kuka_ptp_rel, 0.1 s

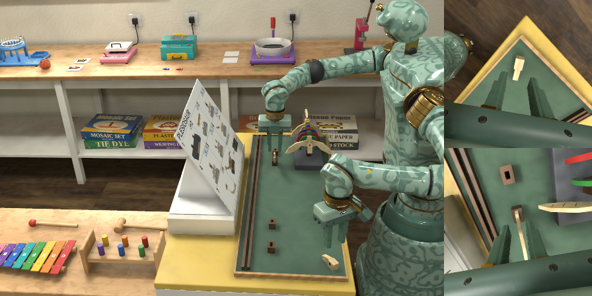R joints 95 0 -81 69 -141 117 118, 551 45 81, 0 0 -100, -100 0 0, 24. L joints 131 98 -114 102 125 -114 -17, 385 557 100, 0 -1 -100, 86 51 -1, 32. Torso joints 214. Base. Camera 516 1536 927, 13 -86 -49, -99 -12 -5

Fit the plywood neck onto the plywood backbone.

R: PTP_REL {A1 0.03, A2 0.01, A3 0.00, A4 0.10, A5 -0.01, A6 0.04, A7 0.07}
L: PTP_REL {A1 -0.93, A2 -0.12, A3 -1.08, A4 -0.33, A5 -1.60, A6 2.83, A7 -1.50}
